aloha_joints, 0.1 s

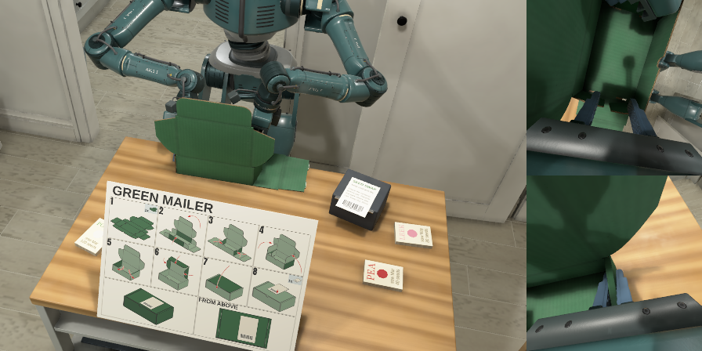R joints 62 32 -81 110 27 -83 77, 517 -86 914, 65 1 -76, 1 -100 0, 9. L joints 64 33 -58 101 77 -99 -26, 462 106 975, 1 -21 -98, -100 -6 0, 50. Torso joints 415. Base. Camera 1521 287 1895, -71 -10 -70, -19 98 5
[1.122, 0.572, -1.017, 1.760, 1.338, -1.729, -0.460, 0.45, 1.088, 0.551, -1.410, 1.923, 0.467, -1.441, 1.343, 0.08, 0.415, 0.000, 0.000, 0.000]

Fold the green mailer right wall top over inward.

[1.124, 0.567, -1.018, 1.745, 1.339, -1.730, -0.468, 0.45, 1.051, 0.540, -1.440, 1.880, 0.437, -1.413, 1.355, 0.06, 0.413, 0.000, 0.000, 0.000]
